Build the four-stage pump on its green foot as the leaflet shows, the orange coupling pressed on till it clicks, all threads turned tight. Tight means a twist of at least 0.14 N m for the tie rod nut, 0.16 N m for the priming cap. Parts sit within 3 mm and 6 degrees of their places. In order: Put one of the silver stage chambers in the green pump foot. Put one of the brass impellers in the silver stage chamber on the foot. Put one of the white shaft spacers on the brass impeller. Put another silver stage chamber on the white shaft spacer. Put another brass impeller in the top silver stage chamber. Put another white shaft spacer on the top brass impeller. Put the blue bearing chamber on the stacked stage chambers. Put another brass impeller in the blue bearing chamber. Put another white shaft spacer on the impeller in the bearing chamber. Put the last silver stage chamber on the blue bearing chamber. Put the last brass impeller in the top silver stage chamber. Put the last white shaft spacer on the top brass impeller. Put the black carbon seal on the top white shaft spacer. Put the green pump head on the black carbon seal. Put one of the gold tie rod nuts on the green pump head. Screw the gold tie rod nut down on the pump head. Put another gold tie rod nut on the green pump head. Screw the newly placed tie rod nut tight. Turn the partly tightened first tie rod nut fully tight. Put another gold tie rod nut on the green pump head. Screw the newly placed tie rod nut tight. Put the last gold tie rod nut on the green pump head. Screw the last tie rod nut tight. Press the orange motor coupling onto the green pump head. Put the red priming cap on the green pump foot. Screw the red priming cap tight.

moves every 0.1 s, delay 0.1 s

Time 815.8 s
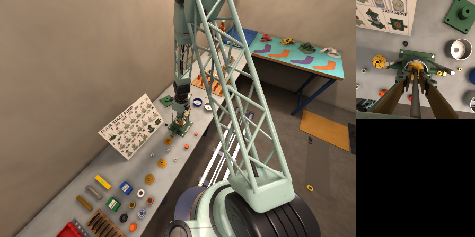C555 R509716396500600500554500584032e515515376 E498555

hold
R500499500
R500494500
R500485500
R500472500
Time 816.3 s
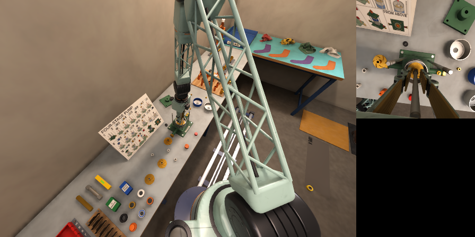C555 R509711396500600500554500584032e516512374 E498555

R500460500
R500452499
R500449500
R500448501
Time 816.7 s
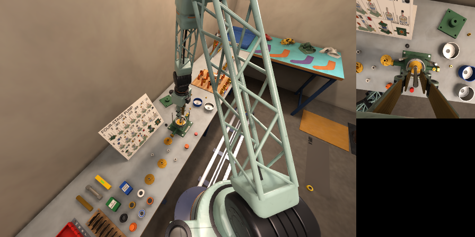C555 R509693396500600501554499584032e519495363 E498555

R500449503499500499540
R500456513499500499540
R500465525499500500540
R501479539498500500540
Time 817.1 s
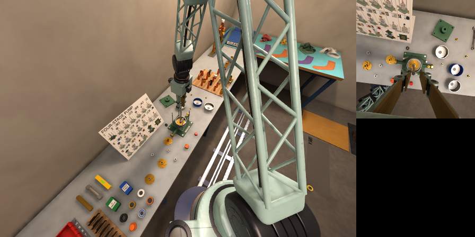C555 R509673401500600501554499584041e524482352 E498555

R501491548499500500540
R501505552500500500540
R501515552501500500537
R501524548501500500500
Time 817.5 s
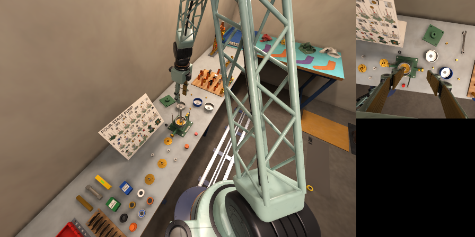C555 R510673423500600499554501584098e526490360 E498555

R500531545
R501537541
R502542536
R501547529
